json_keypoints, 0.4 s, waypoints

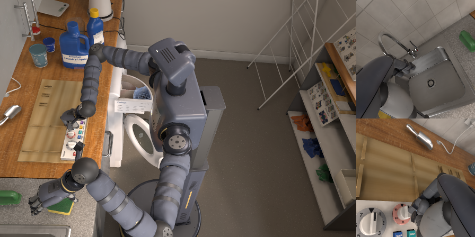R 494 -153 82, 0 0 -100, 81 -59 0, 0, tips 21 44 80, 17 47 124, 6 44 74, -10 40 66, -23 39 60. L 490 390 401, 0 0 -100, -100 0 0, 96, tips 15 12 123, 21 -106 124, 4 -106 125, -13 -107 122, -28 -104 102. Base. Camera 323 920 1431, -21 -62 -76, -98 17 13
{"right": {"points": [493.8, -152.5, 202.4, 485.8, -146.8, 82.4, 502.0, -158.6, 82.4], "thumb": [20.8, 44.2, 80.4], "index": [17.2, 47.5, 124.4], "middle": [5.8, 43.5, 74.0], "ring": [-10.2, 40.3, 66.1], "little": [-22.6, 38.7, 60.0]}, "left": {"points": [490.2, 389.8, 521.3, 432.0, 389.6, 401.4, 548.0, 389.7, 401.3], "thumb": [15.1, 12.0, 123.1], "index": [21.1, -105.7, 124.2], "middle": [4.0, -106.2, 125.3], "ring": [-12.5, -106.9, 121.5], "little": [-28.1, -104.4, 102.2]}, "base": [0.0, 0.0, 0.000]}

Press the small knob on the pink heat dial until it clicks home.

{"right": {"points": [492.8, -154.2, 183.8, 485.1, -148.0, 63.8, 501.2, -159.9, 63.8], "thumb": [20.8, 43.7, 80.0], "index": [16.8, 47.8, 124.4], "middle": [5.8, 43.5, 73.9], "ring": [-10.2, 40.3, 66.0], "little": [-22.6, 38.7, 59.9]}, "left": {"points": [489.2, 387.8, 522.2, 431.1, 387.6, 402.3, 547.1, 387.8, 402.2]}}
